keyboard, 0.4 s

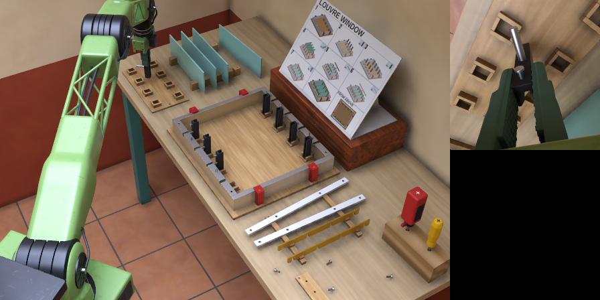R -301 1418 1959, 0 100 0, 24 0 97, 15. Base. Camera 1493, 0 69 73, 100 1 0

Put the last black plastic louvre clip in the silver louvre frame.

> r8 x15
